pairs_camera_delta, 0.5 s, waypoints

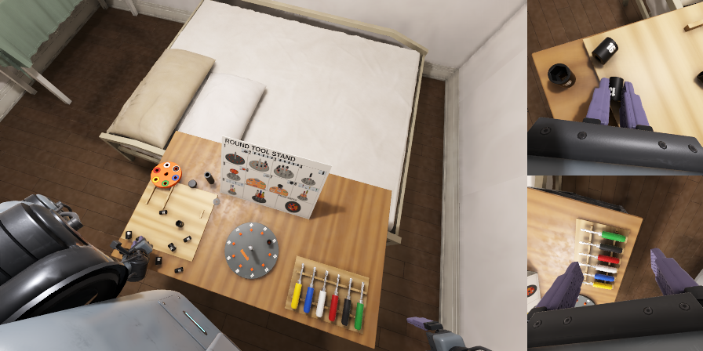R 401 429 575, 0 36 93, 12 93 -36, 94. L -518 277 948, -43 -16 89, 75 -62 25, 19. Base. Camera 1010, 0 -36 -93

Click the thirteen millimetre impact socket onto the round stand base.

R: position x=+0 y=+0 z=+0 | L: position x=+11 y=+2 z=-32 rotation rx=-1.4 ry=+0.4 rz=-2.5 grip=-19
